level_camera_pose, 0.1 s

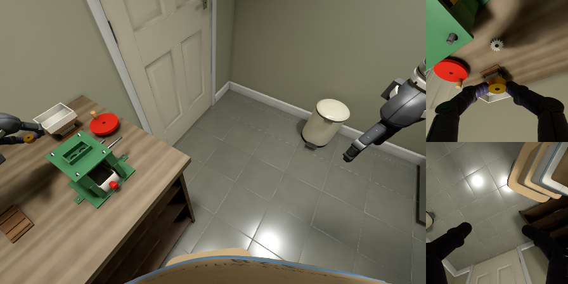R 301 315 220, 0 100 0, -89 0 -46, 69, tips 0 -43 146, 0 42 147. L -484 404 314, -22 87 44, -89 0 -45, 18, tips 0 18 146, 0 -17 146. Base. Camera 572, 0 80 60, 100 0 0
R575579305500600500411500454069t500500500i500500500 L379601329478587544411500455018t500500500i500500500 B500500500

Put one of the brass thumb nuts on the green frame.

L391597322478588543411500455004t500485494i500521491
